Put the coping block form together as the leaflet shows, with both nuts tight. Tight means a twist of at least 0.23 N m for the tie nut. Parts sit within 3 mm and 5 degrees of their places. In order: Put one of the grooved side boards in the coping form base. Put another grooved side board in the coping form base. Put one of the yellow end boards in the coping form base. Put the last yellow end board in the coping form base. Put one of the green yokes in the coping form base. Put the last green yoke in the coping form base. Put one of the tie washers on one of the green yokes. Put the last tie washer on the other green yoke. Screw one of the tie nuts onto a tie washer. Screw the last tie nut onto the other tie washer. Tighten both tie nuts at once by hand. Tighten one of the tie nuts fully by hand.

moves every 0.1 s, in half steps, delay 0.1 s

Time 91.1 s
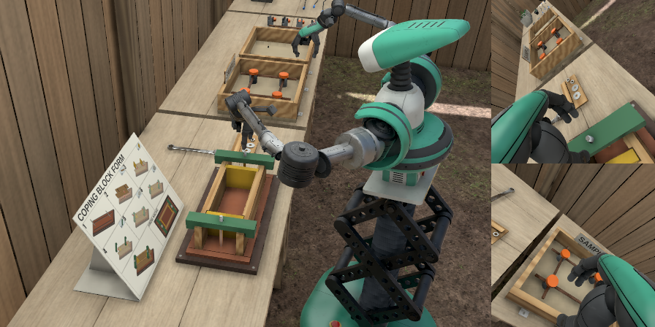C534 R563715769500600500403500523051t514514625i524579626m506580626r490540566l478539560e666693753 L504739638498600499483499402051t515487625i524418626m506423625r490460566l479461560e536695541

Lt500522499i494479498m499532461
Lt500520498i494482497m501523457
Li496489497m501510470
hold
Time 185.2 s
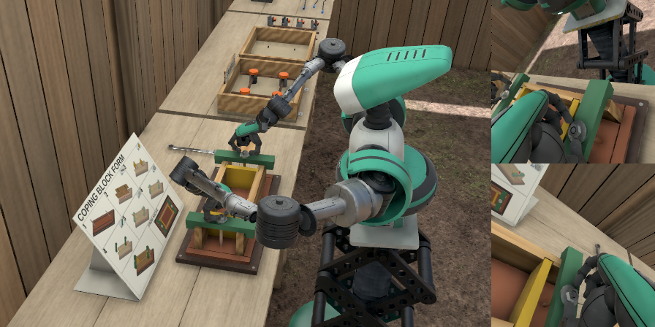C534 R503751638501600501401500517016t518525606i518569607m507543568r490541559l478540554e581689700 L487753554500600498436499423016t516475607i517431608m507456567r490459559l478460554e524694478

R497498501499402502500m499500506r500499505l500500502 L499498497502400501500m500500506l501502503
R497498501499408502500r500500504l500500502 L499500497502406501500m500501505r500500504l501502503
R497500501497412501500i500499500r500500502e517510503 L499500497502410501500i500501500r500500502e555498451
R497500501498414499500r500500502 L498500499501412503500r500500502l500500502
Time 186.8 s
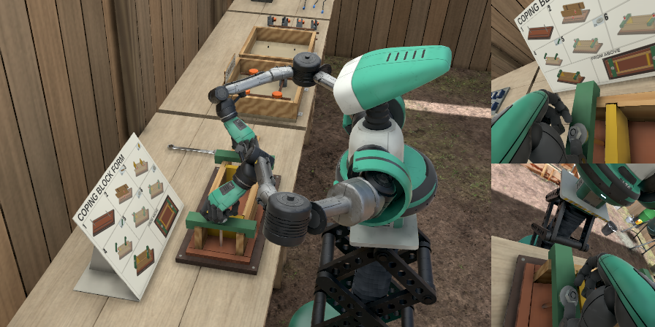C534 R503750637500600500589500454015t517526607i517568608m506543574r490540566l479539560e551694683 L487752553499600501585500553015t517474607i517432607m506457574r490459566l478461560e522687483

R503502499502410501500 L505500503497408498500e461468584
R501498503503450499500 L503498502497450498500
R502498501503484499500 L502498501498484499500
hold
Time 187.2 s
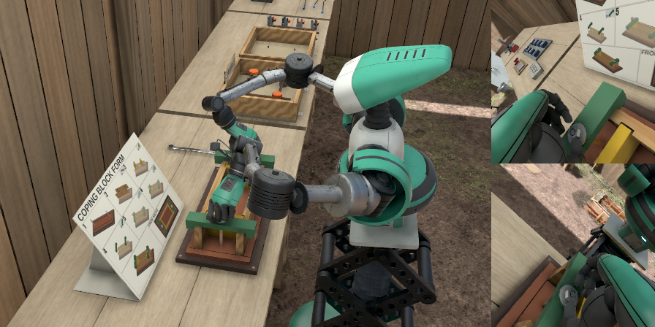C534 R504751637500600500600500494015t517526607i517568608m506543574r490540566l479539560e547693677 L488752553500600500555500583015t517474607i517432607m506457574r490459566l478461560e517683494

hold
R502500501500504500500t500505500i500496500 L501500498500492500500t500496500i500504500e500490507
R502500501500508500500i500495500 L499500497500488500500t500495500e501484510
R502498501499510502500 Li500505500
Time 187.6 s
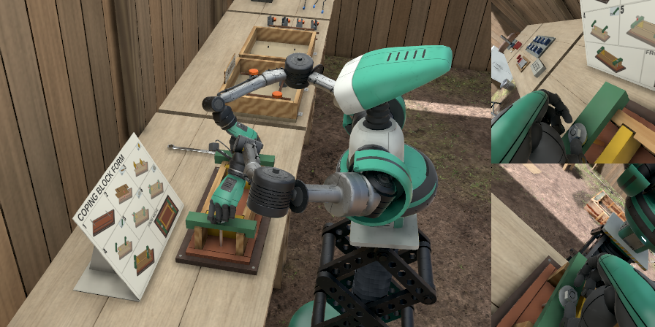C534 R504751637500600500600500492013t517528607i517566608m506543574r490540566l479539560e547693678 L488753553500600500552500586012t517473607i517434608m506457574r490459566l478461560e517682495

R500498500501512503500t500498500i501495500 L500498500500504500500t500499500i500505500e504486500
R501500498500516500500i501495500 L501500498500514500500t500503499i500505500e508486495
R501500498500522500500i501495500 L499498497500522500500i500505500
R500498500500536500500i500495500 L498498499500536500500i501505500
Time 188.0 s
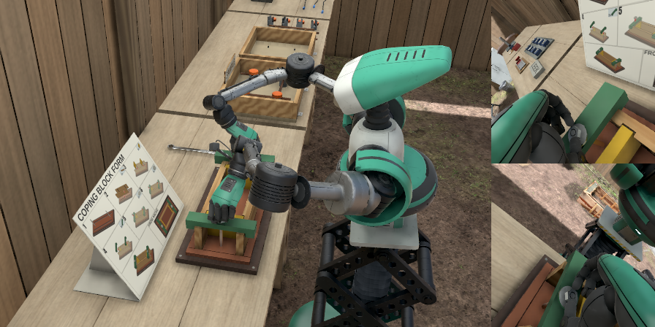C534 R504751637500600500598500482010t517527607i518561608m506543574r490540566l479539560e548693679 L488752553500600500556500583009t517472606i518439608m506457574r490459566l478461560e518679495

R499498502500552500500i500495500 L498500499500554500500t500501500i500505500
R498500499500578500500i500497500e537500536 L497502501499578497500i500505500
R498500499499598502500t500503499i500498498r500500499l500500499 L496500500499600497500t500499500i500501499
R495498501499608502500t501506498i501496497m500500498r500500497l500500498e569498556 L497500501501610498500t501496499i501503497m500500499r500500498l501500498
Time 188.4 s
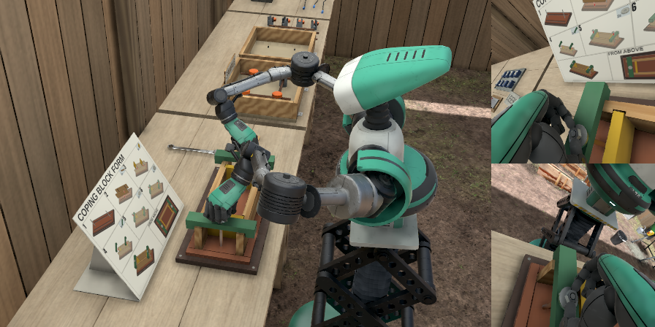C534 R503751637499600501573501432009t517527607i518558609m506543574r490540566l479539560e556694687 L487752553501600500592499538009t517474606i518443609m506457574r490459566l478461560e525681481

R496500502499608502500t501508497i502493495m500500497l501500497 L497502501501610498500t500493498i501506496m500500497r500500497
R496498502499604502500r500500497 L496502502500608500500t500493497i501507496l501500497
R498500503497602501500t500507497i501490495m500500497r500500497l501501497e581500544 L496502502500604500500t500494497m500500497r500500497
R499500502497596501500i501489495m500500497r500500497 L497504501501598498500m500500497r500500497l501500497
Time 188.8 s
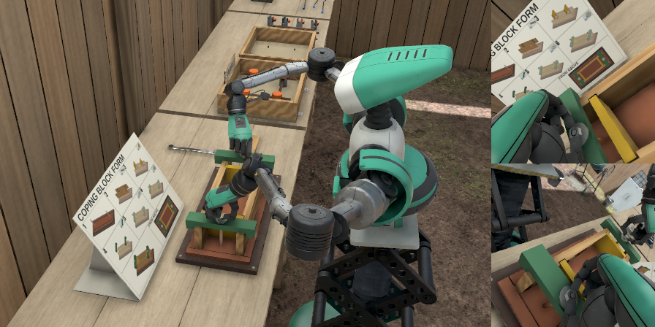C534 R502751637499600501513501401006t518530607i519559609m506543571r490540563l479539557e568694695 L487752553501600499595499469006t517470607i518442608m506457571r490459564l479461557e536687467

R501500503500588500500i502490495m501500497r500500497l500500498 L497504501502592497500m500500497r500500497
R501500503500584500500m500500497r500500497l500500498 L496504502502586497500m500500497r500500497l500500498e509510493
R501500503499582502500 L498502503504584498500m500500497r500500497l500500498e494498506
R502500501499580502500m500500497r500501497l500501498 L500502504503584499500
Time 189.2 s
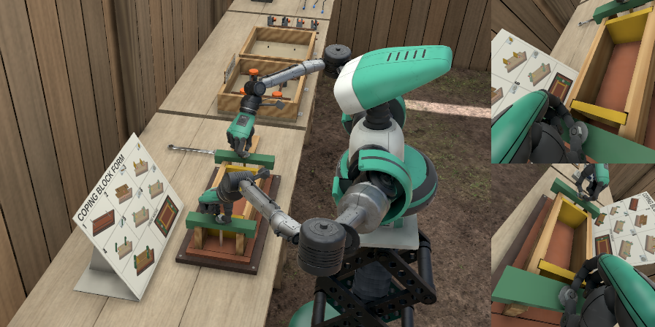C534 R502751638500600501449501414006t518531607i519559609m506543567r490540559l479539554e582694701 L486752553500600499555499417006t518470607i518441608m506457568r490460560l479461554e542692462

R503500499500580500500 L500502504503584499500m500500497r500499497l500499498
R504500500500582500500 L501502503502586497500e457500533
R504500500500584500500m500501498r499501499l500501499 L502500504502588497500
R504500500502590501500e479504497 L502500504501594498500t499497497m500499498r499499499l500499499
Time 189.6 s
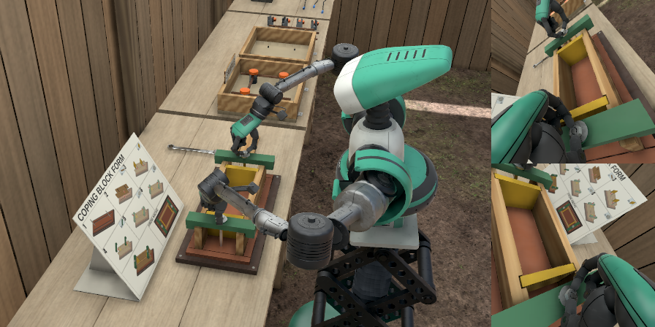C534 R502751639500600500406500466006t518531607i520560609m506543564r490541557l479540552e589693703 L486752554499600500488499401005t518469606i518441608m506457564r490459557l479460552e534692468

R504500500503596499500 L505500503501598498500e440498562
R503500499502602501500m500501499r500501499l500501499 L504500500499604497500
R504500498502606501500 L504498500499610497500m500499499r500499499l500499499e440494581
R504502498502608501500 L505498499499612497500
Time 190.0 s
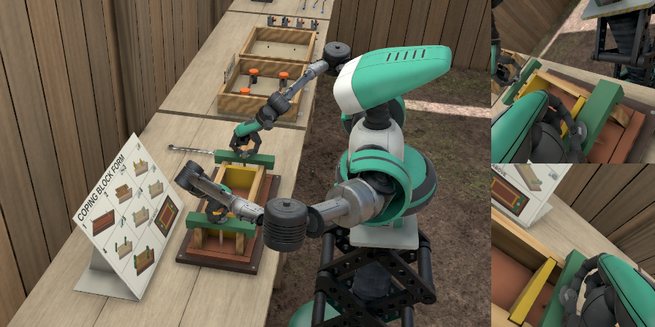C534 R503751639499600499408500539006t518532607i520560609m506545563r490542556l478542551e576690698 L487753554500600500422500437006t517469606i518441608m506455563r490458557l478459551e521691482

R503502499503610499500e398474441 L504498498499612497500e456496581
R503500499501610498500 L504500498500612500500
R502502497503608499500e416478431 L502500497500610500500e476490563
R501500498504578498500e444474445 L502500497498578499500
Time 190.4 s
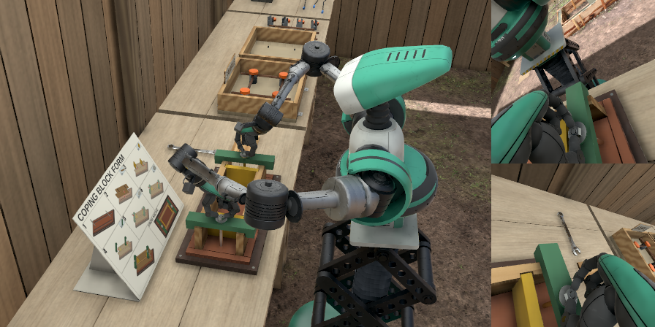C534 R504751639499600499464500593006t518531607i520560609m506545563r490542556l478542551e557685686 L488753554500600501401500516006t516469606i518441608m506455562r490457556l478458551e513691498

R501500498504534498500 L499500497498534499500
hold
hold
R498500499500494500500t500503498i500493496 L498500499500492500500t500498498i501506497
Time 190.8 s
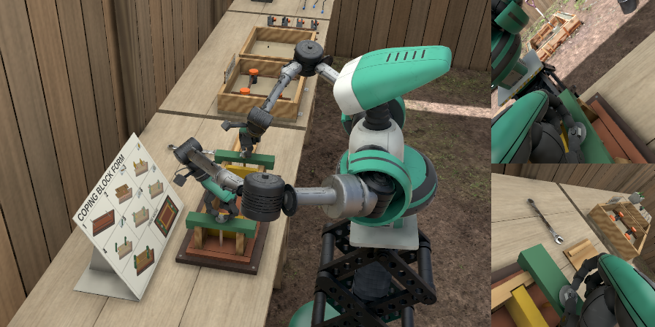C534 R504751638500600500478500598006t518531607i520560609m506545563r490542556l478542551e554684683 L488753554500600500405500531006t516469606i518441608m506455562r490457556l478458551e513690500

R499500497500482500500t500501499i500498499 L497500498500480500500t500499500i500501500
R499500497500448500500t500499500i500501500 L496500500502446501500t500501500i500499500
R498500499500414500500t500498500i501502500e560496548 L495500501502410501500t500502500i500499500e517506452
R500500500500396500500t500497501 L496500500502394501500t500503500i500498499
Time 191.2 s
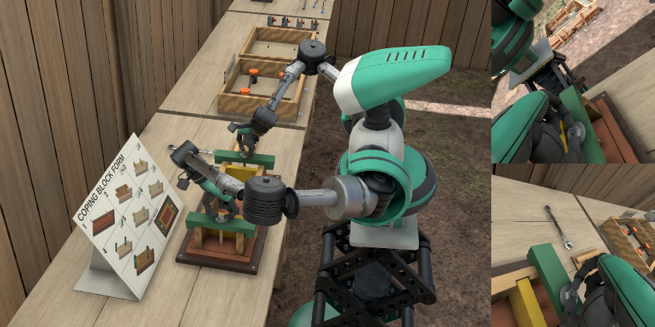C534 R503751638500600500445500583008t519531607i519561610m506545563r490542556l478542551e561683688 L487753554500600499400500495008t516469606i518439609m506455562r490457556l478458551e514691495

R500498500500392500500t500496501i500502500 L497498501502390501500t500504500i500499499e539500423
R500500500500392500500t499493500i499508499m500499503r500499502l500499501 L496500502502390501500t500506500i499493498m500501503r500501502l500501501
R500498500499394502500t499496500i498508498m500499507r500497503l500500503 L496498502502390501500t501504500i499493499m500501506r500503503l501503503e552500421
R497498501499398502500t499499499i498505498m500498507r500498506l500499503e586534535 L498500499503394499500t501501500r500502506l500501504
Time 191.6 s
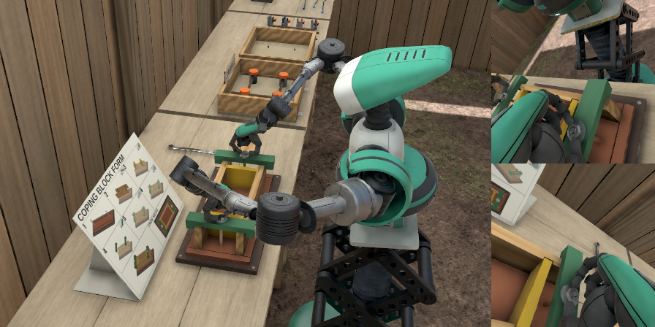C534 R503751638500600501402500519017t518524607i519568609m506544566r490541558l478541552e581690700 L487753554500600499434499425016t516475606i517433608m506456565r490459558l478459552e523691479

R497498501499400502500i498500499m500499507r500499504l501498506 L499498497503398499500i500499500m500500506r500501504l501502504
R497498501497406501500m500500505r500500503 L498496499502402501500m500500506r500500503l501501506
R498502499498412499500r500500502l500500503 L499502497502408501500r500500502
R496498500497416501500r500500502l500500502 L498500499502412501500m500500503r500500502
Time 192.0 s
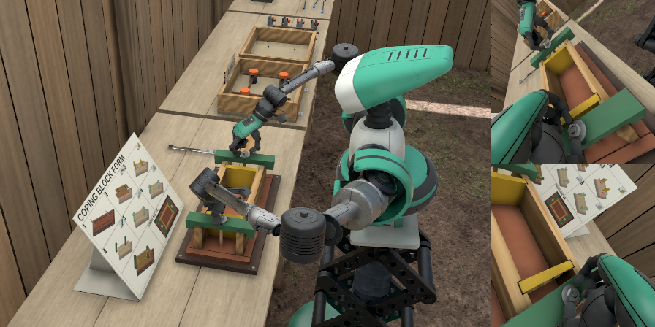C534 R503751638500600501409501458016t517526606i517569608m506543573r490540562l479539557e589693703 L487753553500600499491499400016t517474606i517431608m506456572r490460562l479461557e533691469

R496500500497418501500m500500501r500500502 L498500499502416501500m500500502r500500502
R497500501500418500500r500500502 L501498498501416503500r500500502
R498500499500416500500r500500502 L501498498499416502500r500500502
R499500497500416500500l501500501 L499500497500416500500r500500502
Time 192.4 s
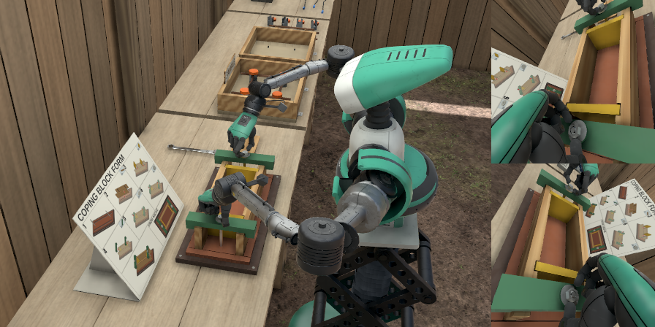C534 R502751638500600501457501410015t517526606i517568608m506543574r490540565l478539559e583695701 L487752553500600499557499418015t517474606i517431608m506456574r490460565l479461559e542692462

R499500497500416500500 L499500497500414500500
R501500498500412500500r500500501 L499498497501410503500e478476522
R501500498500406500500e424496464 L501498498500404504500
R501502498501398498500 L501498498498398503500
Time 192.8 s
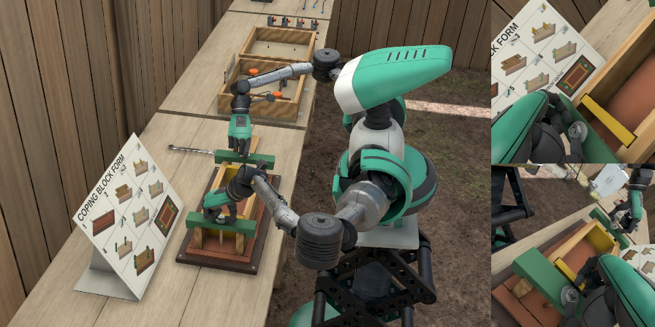C534 R503751638499600500513500401015t517526606i517568608m506543574r490540566l479539560e573696698 L487753553501600500592500462016t517474606i517431608m506456574r490460566l479461559e541689463

R499498497500394500500 L500496500499394502500
R502502497500394500500e425492443 L502500501499392502500
R504502498503394499500 L503498502499392502500
R503500499503392499500e443486443 L506498501498392499500e441484598
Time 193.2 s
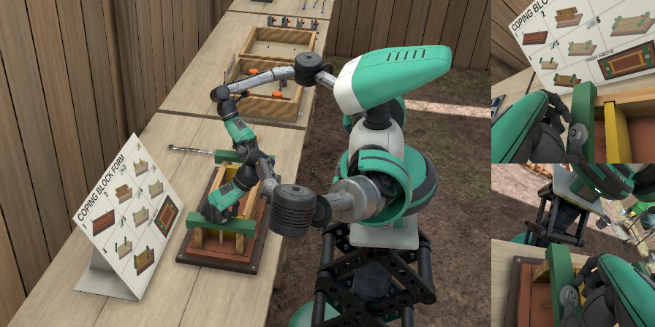C534 R503751637500600500585500447015t517526606i517568608m506543574r490540566l479539560e553695684 L487753553500600501589500547016t517474606i517431608m506456574r490460566l479461559e524681483

R503500499502398501500 L506498501498398499500
R502498501502434501500 L505498503498432499500
R502500501503474499500 L503500502
hold
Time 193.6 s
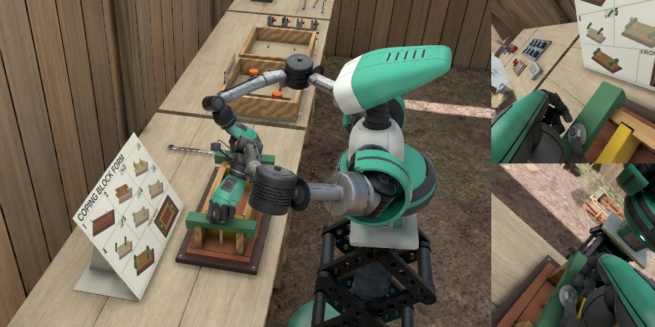C534 R503751637500600500600500493015t517526606i517568608m506543574r490540566l479539560e547694678 L488753553500600500556500583016t517474606i517431608m506456574r490460566l479461559e518680494

R500500500502500501500
Rt500502500i500498500 L501500498500498500500t500498500i500502500
R502500501500490500500t500505500i501495500 L501500498500490500500t500496500i500505500e499492509
R504500500500482500500e497484493 L499500497500482500500e497496510
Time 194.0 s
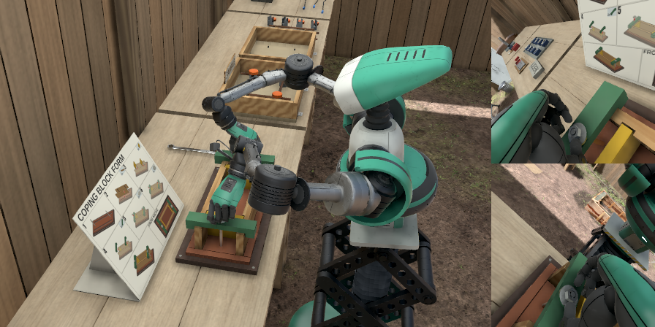C534 R504751637500600500600500495014t517527606i517568608m506543574r490540566l479539560e547694678 L488753553500600500554500584014t517474606i517432608m506456574r490460566l479461559e517680495

Ri501495500 L498498499500490500500t501497500i501505500
R502498501502502501500t500497500i501495500e501486498 L500500500500502500500i501505500
R501500498500514500500i500495500e503492502 L500500500500514500500t500503500i500505500
R501500498500522500500i500495500 L498500499500522500500i500505500
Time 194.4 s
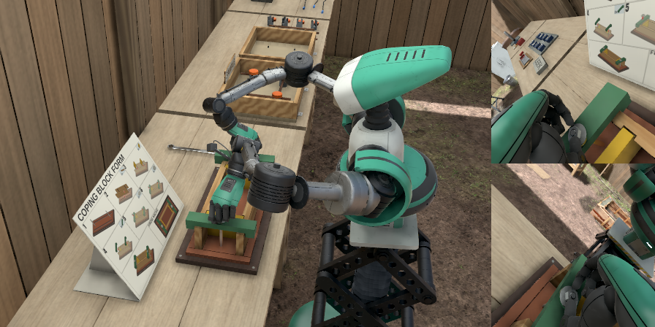C534 R504751637500600501600500499009t517528607i518561608m506543574r490540566l479539560e547691677 L488753553500600500551500586008t518470606i518439608m506456574r490460566l479461559e517680496

R500500500500536500500i500495500 L498498499500534500500i500505500
R498500499500552500500i501495500e520500521 L498500499500550500500i501505500
R497498501499576502500t500501500i500499500 L498500499498576499500i500500499
R496498500499598502500t500504499i501497498m500500499r500500499l500500499 L497500501499598497500t500497499i500502498m500500499r500500499e547508421
